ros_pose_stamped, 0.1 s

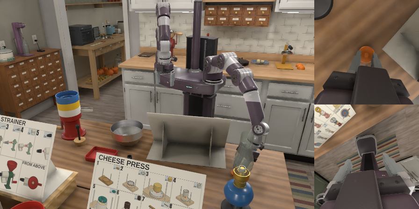R 282 -38 1103, 0 0 -100, 0 -100 0, 94. L 467 521 815, 32 -24 -91, -58 -82 1, 33. Base. Camera 1476 769 1588, -74 -54 -40, -58 81 -1
right_pose: {position: {x: 0.2823, y: -0.0376, z: 1.1026}, orientation: {x: -1.000, y: 0.000, z: 0.001, w: 0.001}}
right_gripper: {position: 0.0940}
left_pose: {position: {x: 0.4671, y: 0.5213, z: 0.8147}, orientation: {x: 0.933, y: -0.294, z: 0.196, w: 0.068}}
left_gripper: {position: 0.0331}
base: {forward: 0.0000, left: 0.0000, turn_left: 0.000}

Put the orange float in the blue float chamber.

right_pose: {position: {x: 0.2821, y: -0.0379, z: 1.1026}, orientation: {x: -1.000, y: 0.000, z: 0.001, w: 0.001}}
left_pose: {position: {x: 0.4670, y: 0.5206, z: 0.8100}, orientation: {x: 0.933, y: -0.294, z: 0.196, w: 0.066}}
base: {forward: -0.0001, left: 0.0000, turn_left: 0.001}
